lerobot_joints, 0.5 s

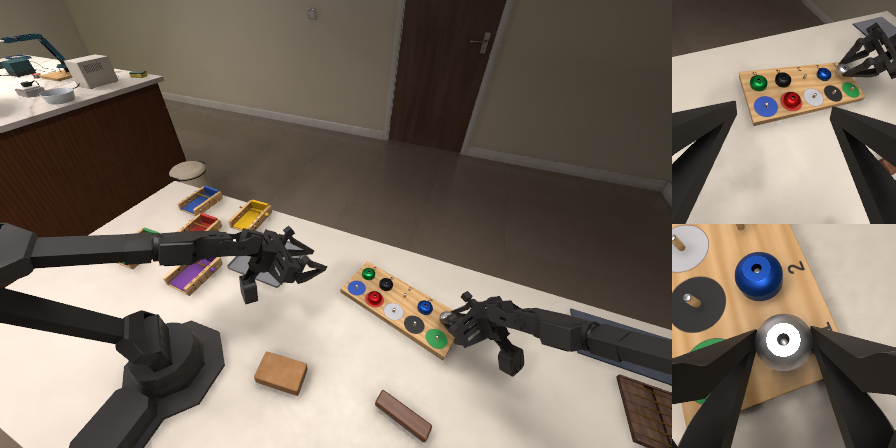R joints 48 18 113 18 13 158, 378 -90 37, 34 49 -80, 81 -58 -1, 37. L joints 41 -31 142 23 14 166, 308 228 193, 56 -61 -56, -64 -75 18, 66. Camera -81 30 677, 71 27 -66, 36 -93 0
{"right_j1.pos": 48.4, "right_j2.pos": 17.6, "right_j3.pos": 113.2, "right_j4.pos": 17.8, "right_j5.pos": 13.3, "right_j6.pos": 158.2, "right_grip.pos": 56, "left_j1.pos": 41.1, "left_j2.pos": -30.6, "left_j3.pos": 142.1, "left_j4.pos": 23.2, "left_j5.pos": 13.6, "left_j6.pos": 166.2, "left_grip.pos": 100}

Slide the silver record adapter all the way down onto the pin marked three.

{"right_j1.pos": 49.5, "right_j2.pos": 19.9, "right_j3.pos": 102.6, "right_j4.pos": 14.0, "right_j5.pos": 22.0, "right_j6.pos": 160.1, "right_grip.pos": 40, "left_j1.pos": 41.1, "left_j2.pos": -30.6, "left_j3.pos": 142.1, "left_j4.pos": 23.2, "left_j5.pos": 13.6, "left_j6.pos": 166.2, "left_grip.pos": 100}
